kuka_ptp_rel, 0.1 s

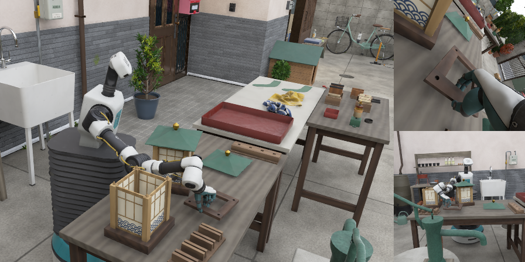R joints 75 29 51 52 -101 -77, 661 -412 798, 12 -6 -99, 40 92 0, 30, tips 15 24 124, 24 69 125, 6 69 125, -10 38 58, -22 42 51. Torso joints 163. Base. Camera 747 -1757 1758, -10 91 -40, 99 14 8

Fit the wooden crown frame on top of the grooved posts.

PTP_REL {A1 1.89, A2 0.41, A3 0.66, A4 -0.53, A5 -1.81, A6 1.70}
GRIP(15.2)
